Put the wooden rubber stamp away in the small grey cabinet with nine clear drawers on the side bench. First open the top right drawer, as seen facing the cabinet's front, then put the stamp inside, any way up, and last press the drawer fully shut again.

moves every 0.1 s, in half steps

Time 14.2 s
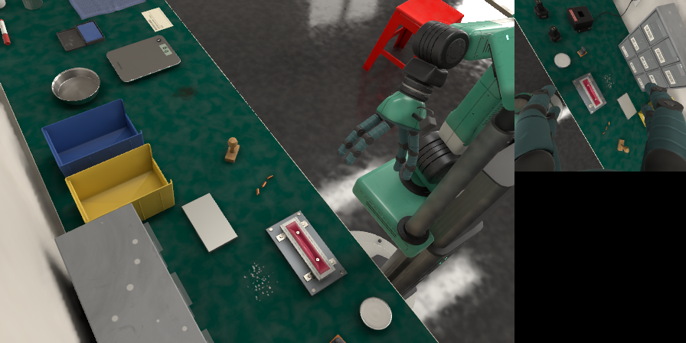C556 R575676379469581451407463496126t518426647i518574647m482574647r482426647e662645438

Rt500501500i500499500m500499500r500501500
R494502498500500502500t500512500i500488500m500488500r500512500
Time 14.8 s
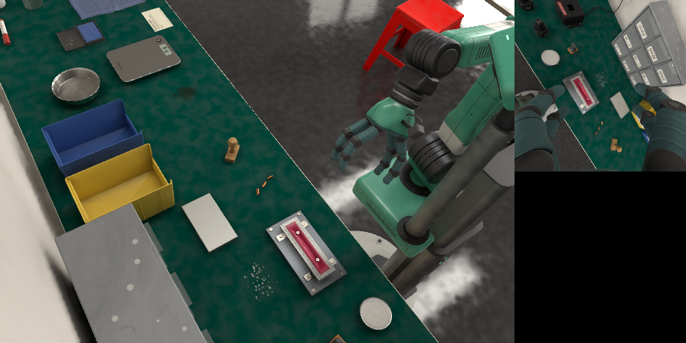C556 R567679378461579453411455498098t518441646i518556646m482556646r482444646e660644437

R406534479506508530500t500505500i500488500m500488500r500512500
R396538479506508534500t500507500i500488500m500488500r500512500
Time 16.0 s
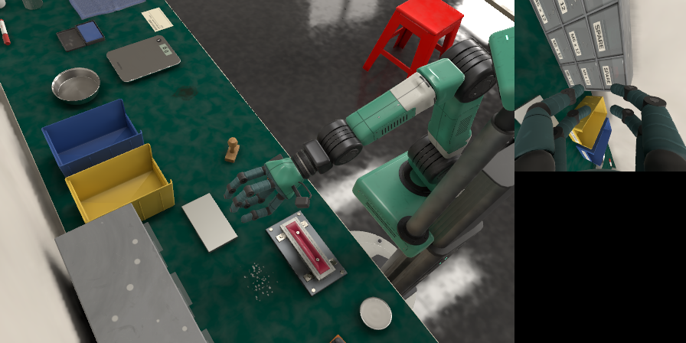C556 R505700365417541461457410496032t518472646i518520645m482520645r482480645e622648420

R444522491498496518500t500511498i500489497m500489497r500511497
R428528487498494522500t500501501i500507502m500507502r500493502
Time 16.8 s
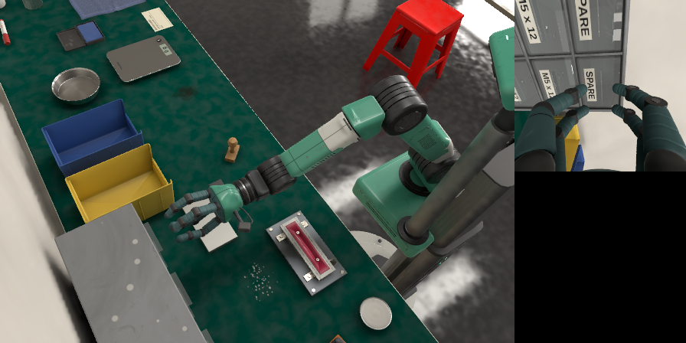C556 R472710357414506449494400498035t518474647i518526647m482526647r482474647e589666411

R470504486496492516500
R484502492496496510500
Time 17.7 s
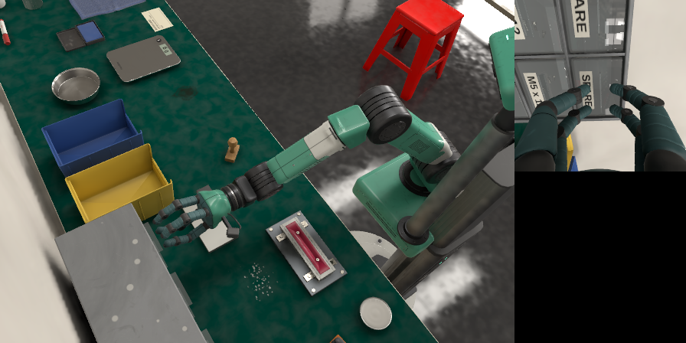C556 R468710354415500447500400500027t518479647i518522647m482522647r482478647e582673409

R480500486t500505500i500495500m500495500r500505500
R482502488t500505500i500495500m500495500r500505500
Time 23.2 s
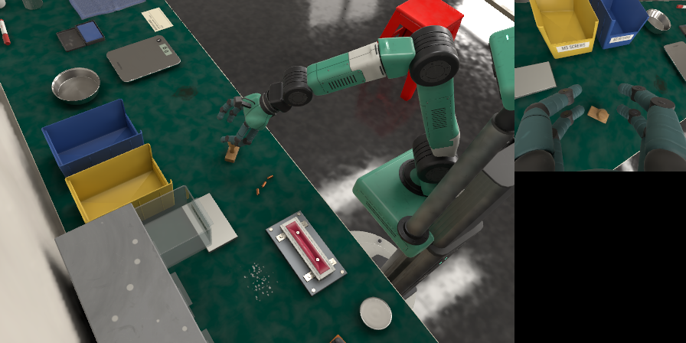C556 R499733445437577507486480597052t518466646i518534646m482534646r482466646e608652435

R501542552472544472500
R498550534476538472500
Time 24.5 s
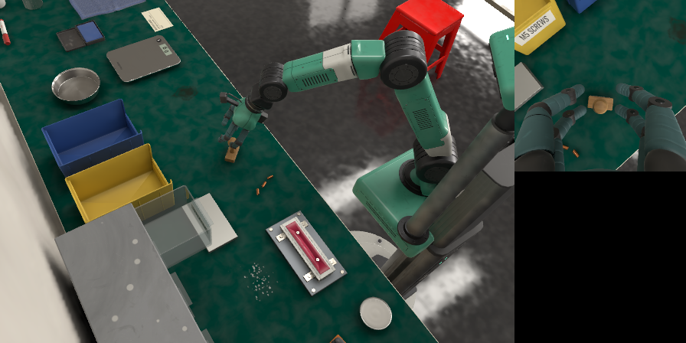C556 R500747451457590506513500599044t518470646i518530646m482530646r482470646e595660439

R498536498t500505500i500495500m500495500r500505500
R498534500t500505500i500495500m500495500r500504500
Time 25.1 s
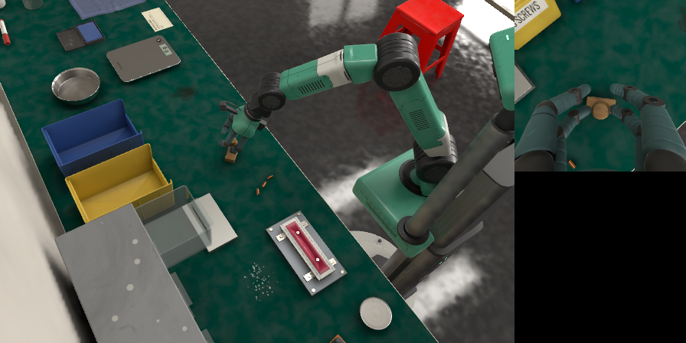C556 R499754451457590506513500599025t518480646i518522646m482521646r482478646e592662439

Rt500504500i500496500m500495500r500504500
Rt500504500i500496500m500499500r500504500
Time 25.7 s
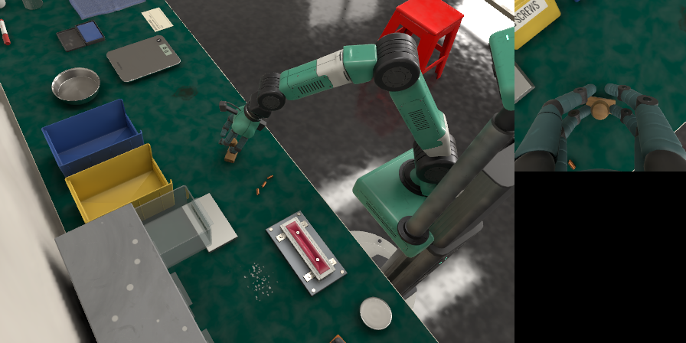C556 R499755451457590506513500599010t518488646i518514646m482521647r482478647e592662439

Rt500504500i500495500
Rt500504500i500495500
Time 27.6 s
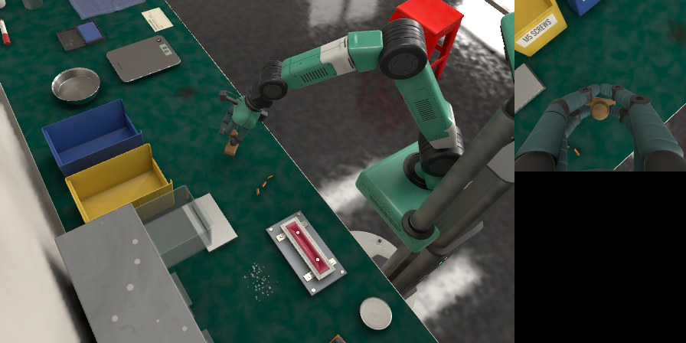C556 R499743451457590506513500599000t518494647i518506647m482519647r482479647e593651439

R500448500e502452500
R500452500t500502498e500454500
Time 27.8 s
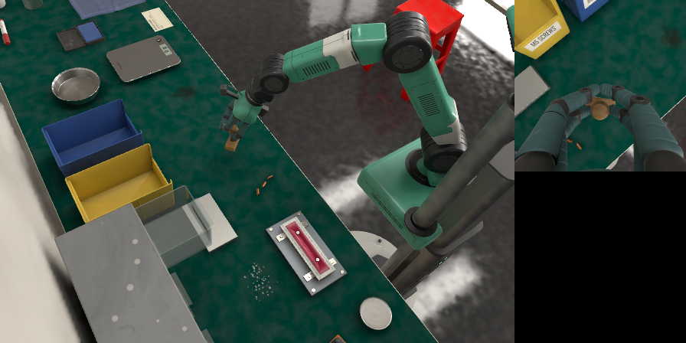C556 R500738451457590506513500599000t518493647i518506646m482519647r482479647e593646439

R500454500e500456500
R500458500e500458500
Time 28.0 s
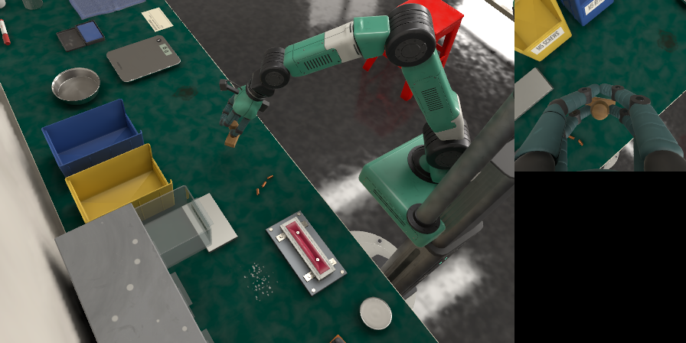C556 R499734451457590506513500599000t518493646i518506646m482519647r482479647e593642439

R500460500e498458500
R500458500e498456500
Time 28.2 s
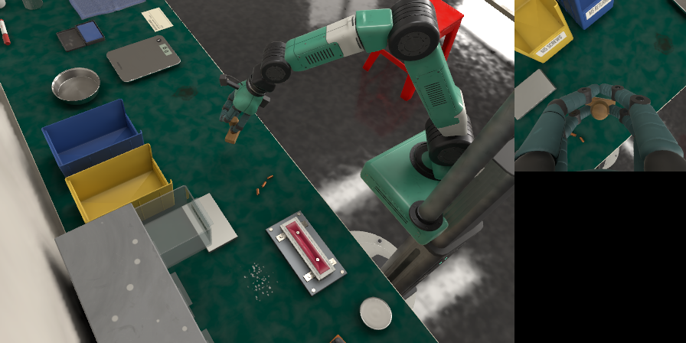C556 R499730451457590506513500599000t518493646i518506646m482519647r482479647e593638439

R500454500e500454500
R500454500e500454500
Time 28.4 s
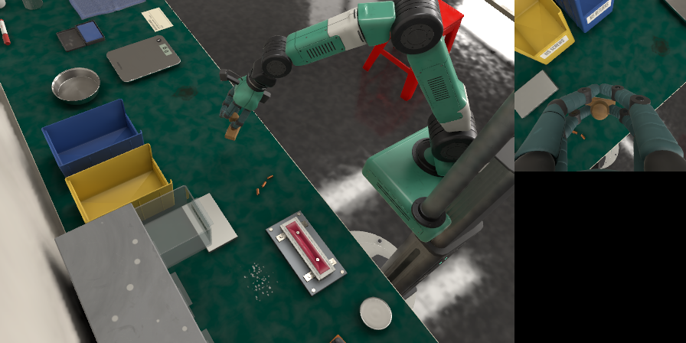C556 R499725451457590506513500599000t518493646i518506646m482519647r482479647e593633439

R500452500e500454500
R500454500e500454500
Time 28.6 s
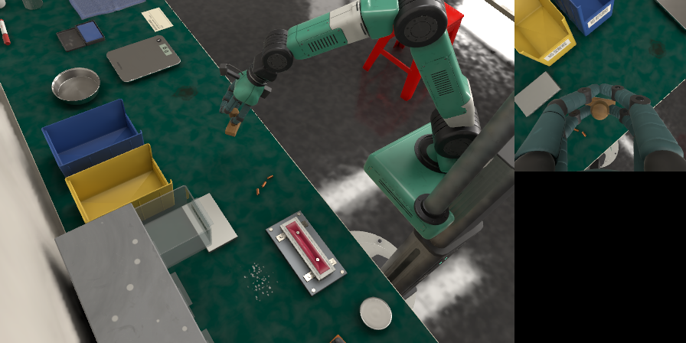C556 R499720451457590506513500599000t518493646i518506646m482519647r482479647e593628439

R500456500e500456500
R500460500e498458500
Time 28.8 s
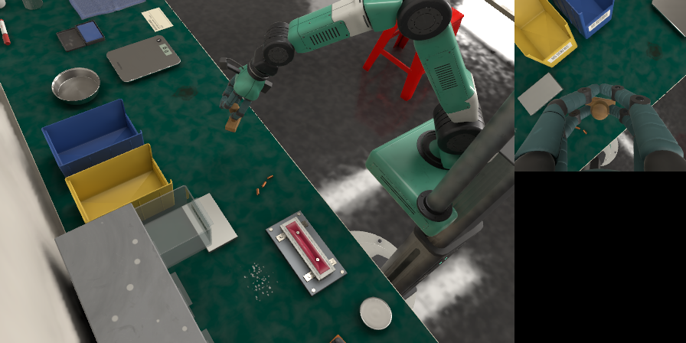C556 R499716451457590506513500599000t518493646i518506646m482519647r482479647e593624439

R500456500e500456500
R500454500e500456500
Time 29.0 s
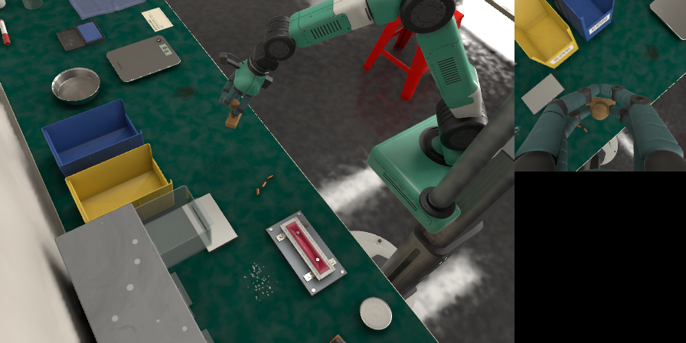C556 R499713451457590506513500599000t518493646i518506646m482519647r482479647e593620439

R500456500e500456500
R500456500e500456500
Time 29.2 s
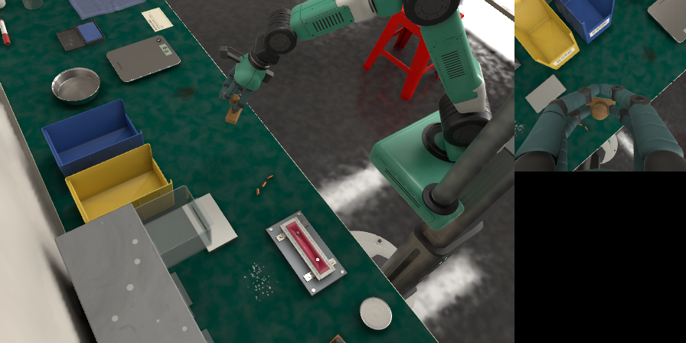C556 R499707451457590506513500599000t518493646i518506646m482519647r482479647e593615439

R500456500e500456500
R500456500e500456500
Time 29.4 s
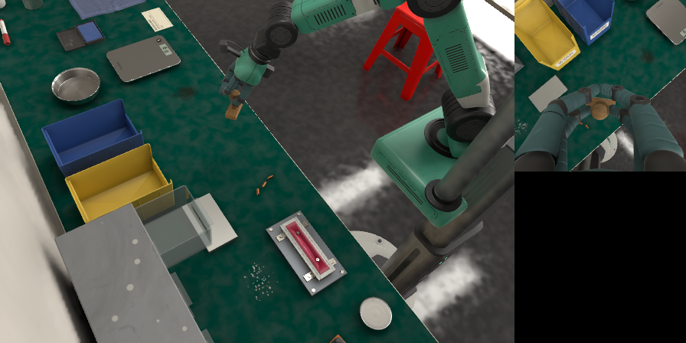C556 R499702451457590506513500599000t518493646i518506646m482519647r482479647e593611439

R500456500e500456500
R500456500e500456500
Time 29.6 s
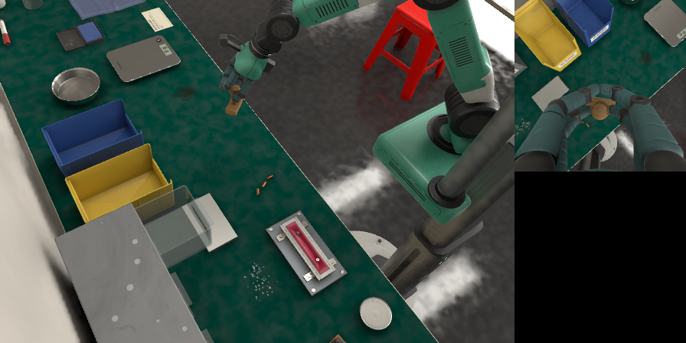C556 R499698451457590506513500599000t518493646i518506646m482519647r482479647e593606439

R500458500e500456500
R500454500e500454500
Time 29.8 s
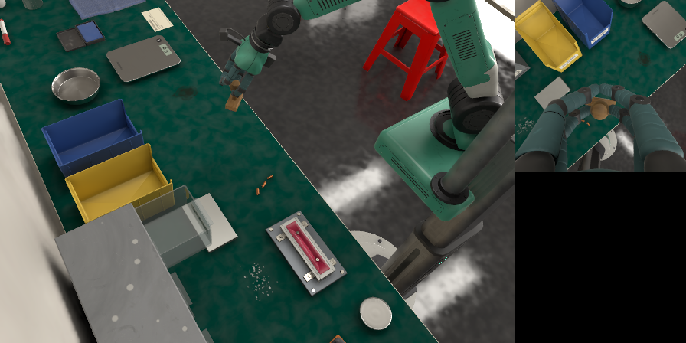C556 R499694451457590506513500599000t518493646i518506646m482519647r482479647e593602439

R500454500e500454500
R500454500e500454500
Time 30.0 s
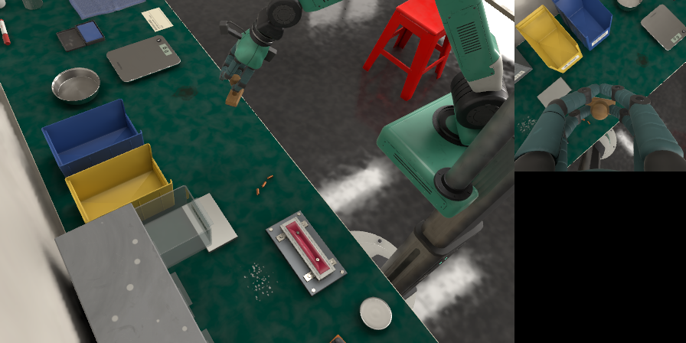C556 R499689451457590506513500599000t518493646i518506646m482519647r482479647e593597439

R500456500e500456500
R500460500e498456500
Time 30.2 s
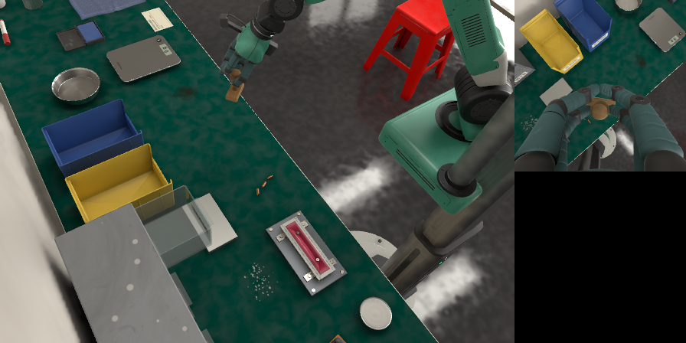C556 R499685451457590506513500599000t518493646i518506646m482519647r482479647e593593439

R500468500e494458502
R500478500e496470502
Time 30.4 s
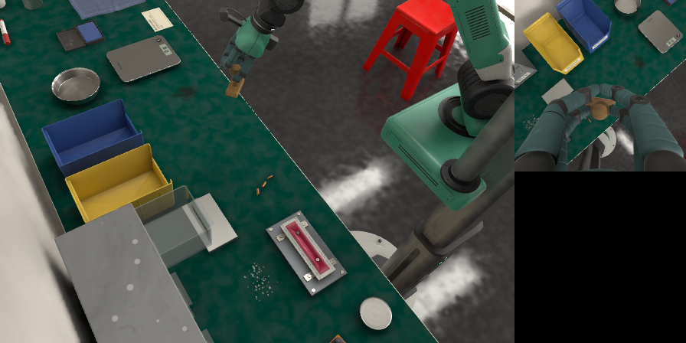C556 R499681451457590506513500599000t518493646i518506646m482519647r482479647e592589439

R500486500e498482500
hold
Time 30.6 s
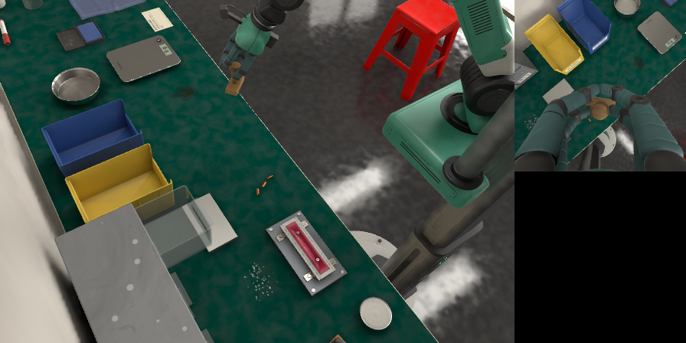C556 R499680451457590506513500599000t518493646i518506646m482519647r482479647e592587439

hold
Ri500497498
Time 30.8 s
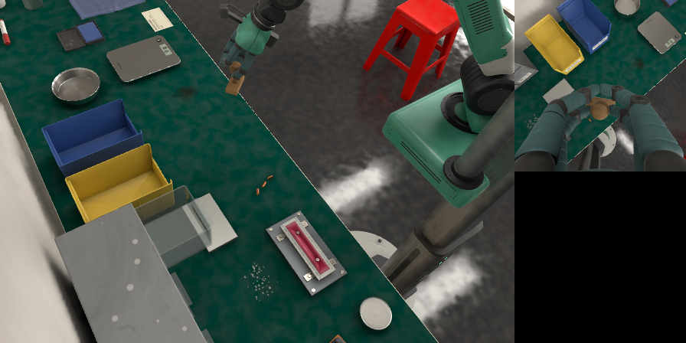C556 R499680451457590506513500599000t518493646i518506646m482519647r482479647e592587439

hold
hold
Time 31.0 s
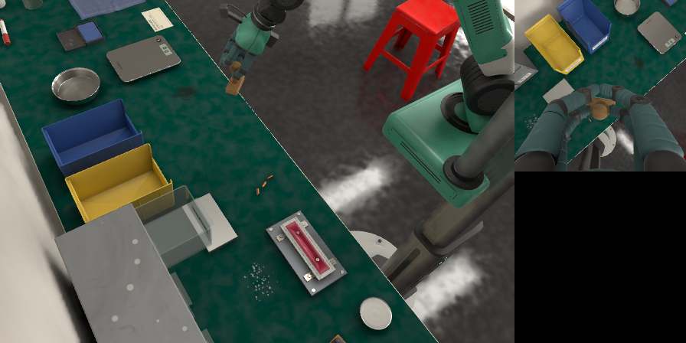C556 R499680451457590506513500599000t518493646i518506646m482519647r482479647e592587439

hold
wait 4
R498500488500498500500
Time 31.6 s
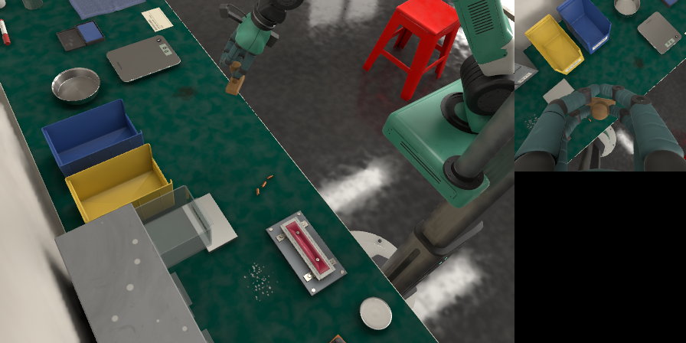C556 R499680451457590506513500599000t518493646i518506646m482519647r482479647e592587439

R494498474500494500500
R485498448500490500500
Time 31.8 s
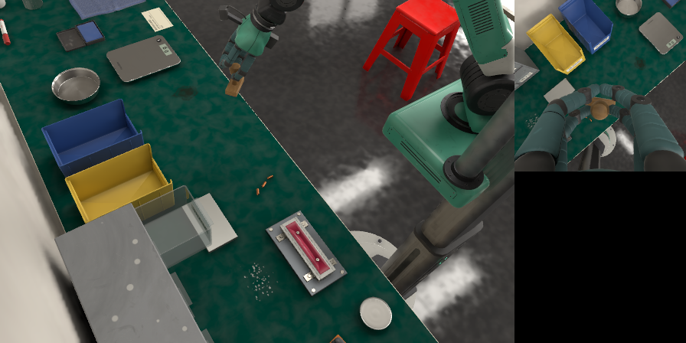C556 R499680449457590505511500599000t518493646i518506646m482519647r482479647e592587438

R477496428500486500500
R471496406500482500500
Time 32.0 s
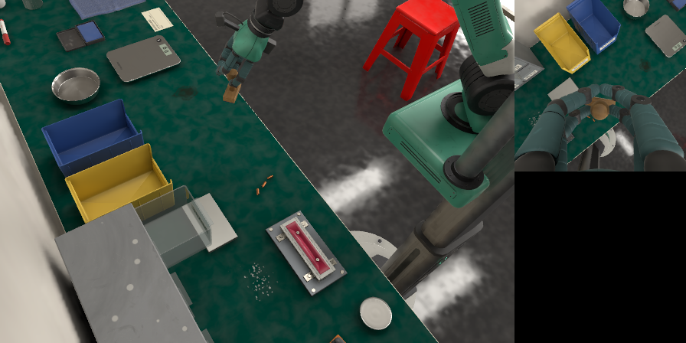C556 R497679442457590503507500600000t518493646i518506646m482519647r482479647e591587436

R467496392500480500500
R467496384500478500500
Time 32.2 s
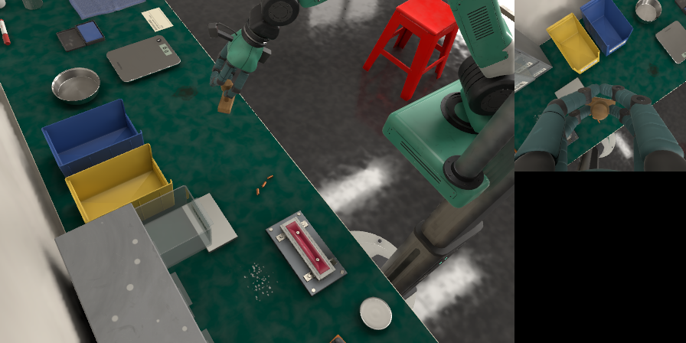C556 R494679434457590501502500600000t518493646i518506646m482519647r482479647e589589432

R467496384500478500500
R467496388498478500500
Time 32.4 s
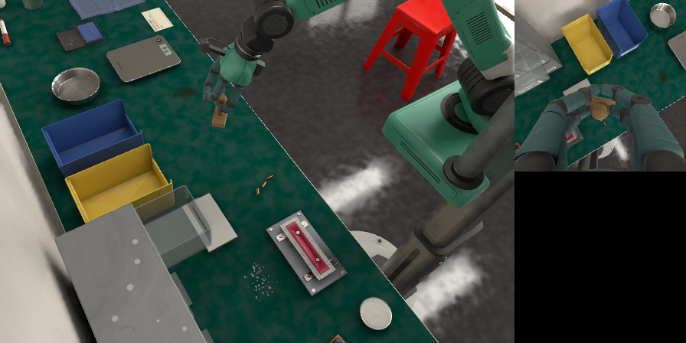C556 R490679420457590497492499600000t518493646i518506646m482519647r482479647e586591427

R467496388498478500500
R465496386500478500500
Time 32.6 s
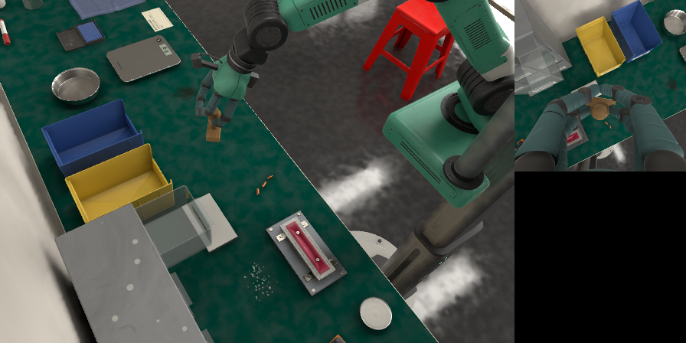C556 R488678412457590495487500599000t518493646i518506646m482519647r482479647e583594423

R465494386500478500500
R467494386500478500500
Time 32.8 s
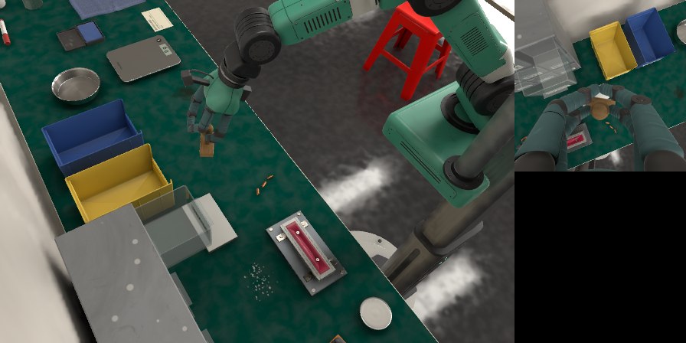C556 R484678397458590491478499597000t518493646i518506646m482519647r482479647e580598418

R467494388498478500500
R467494388498480502500
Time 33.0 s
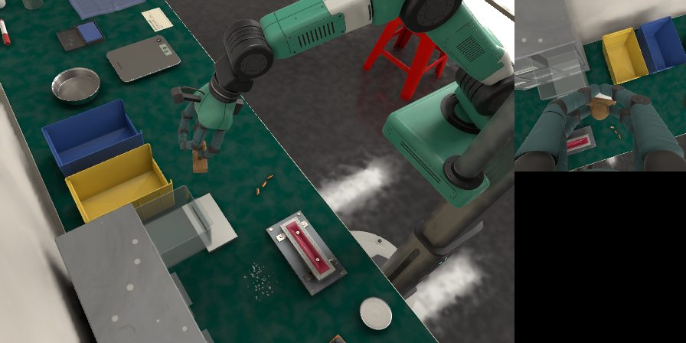C556 R480677386459591488470500595000t518493646i518506646m482519647r482479647e577603413

R467494390498482502500
R471500400500484502500
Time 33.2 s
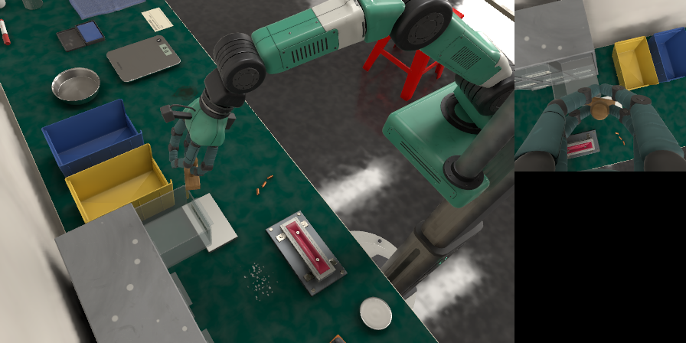C556 R477677375460590485464500593000t518493646i518506646m482519647r482479647e573609408

R473506412500486500500
R477520430500488500500
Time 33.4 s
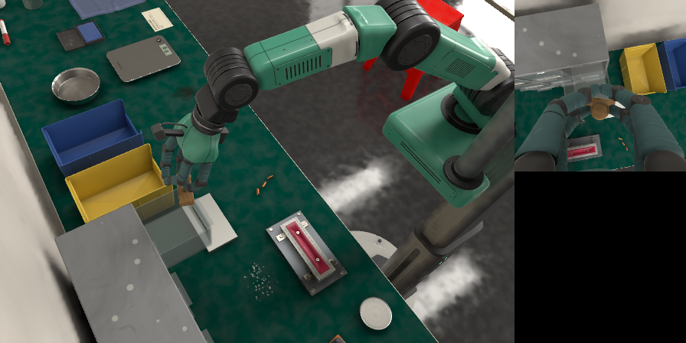C556 R475677366461590483460500591000t518493646i518506646m482519647r482479647e570616403

R483532448498492500500
R490546466498494500500
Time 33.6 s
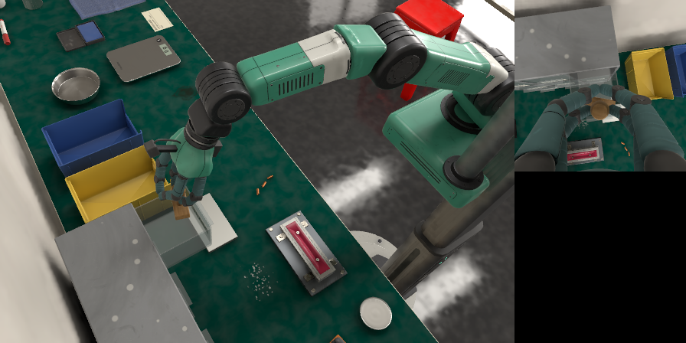C556 R473679361461590482457500590000t518493646i518506646m482519647r482479647e567623400

R494554478
R496564490
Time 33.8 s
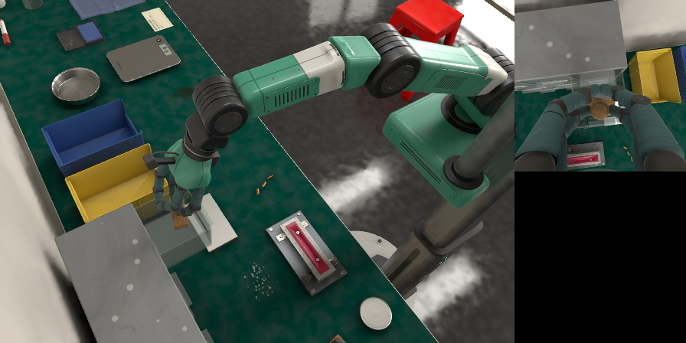C556 R472686358462590481456500590000t518493646i518506646m482519647r482479647e566626398

R498568496
R500566500
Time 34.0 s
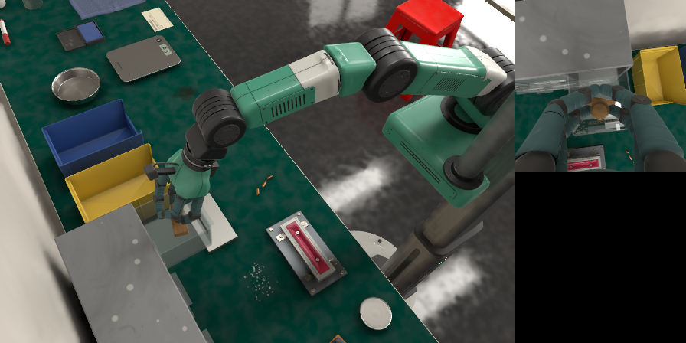C556 R472691357462590481456500590000t518493646i518506646m482519647r482479647e565628398

R500556500
R500544500
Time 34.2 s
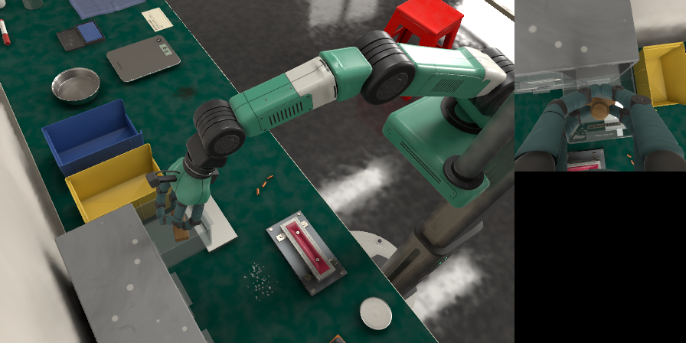C556 R472698357462590481456500590000t518493646i518506646m482519647r482479647e565629398

R500532500
R500518500
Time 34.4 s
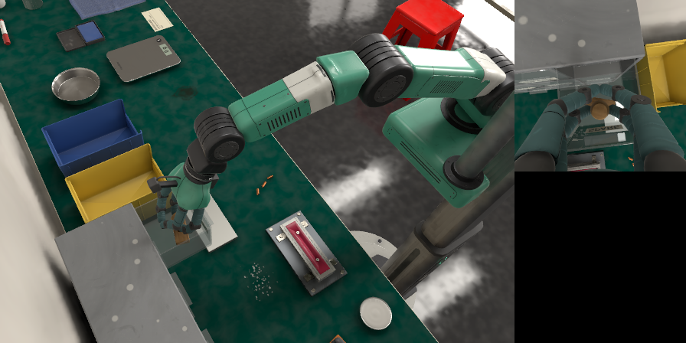C556 R472702357462590481456500590000t518493646i518506646m482519647r482479647e564630397

R500510502
hold
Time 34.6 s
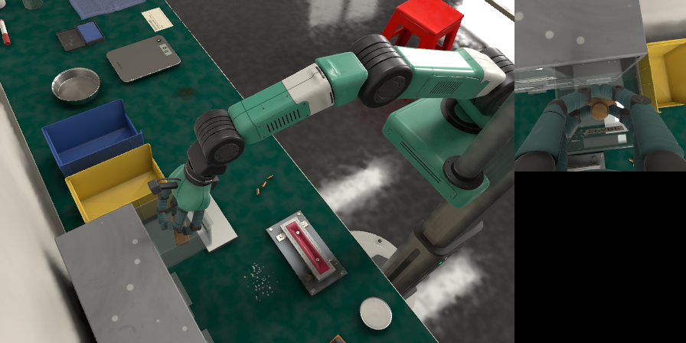C556 R472703357462590481456500590000t518493646i518506646m482519647r482479647e564631397

hold
R500500500
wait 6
Rt500501500i500498499m500497499r500505499
R500496500t500493501i500506501m500500499r500501500
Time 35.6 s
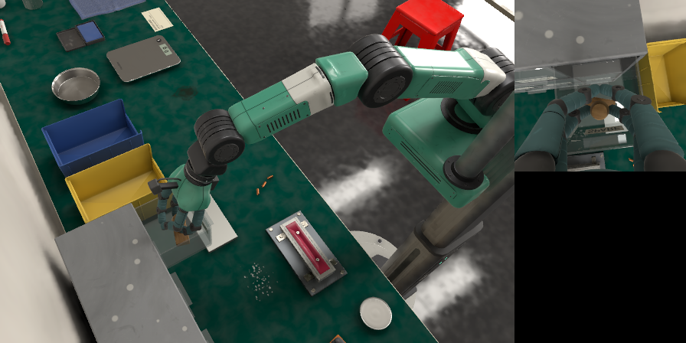C556 R472703357462590481456500590000t518493646i518506646m482519646r482479646e564631397

R500484500t500484501i500516501m500505500r500497500
R500470500t500482500i500520501m500506500r500495500
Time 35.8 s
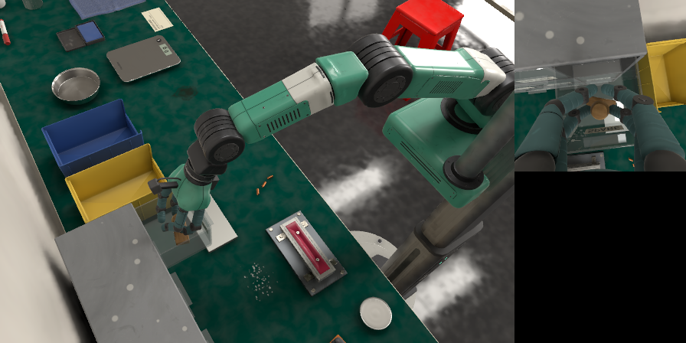C556 R472703357462590481456500590004t518489646i518509646m482520646r482478647e564630398

R504460502i500515500m500506500
R510458506
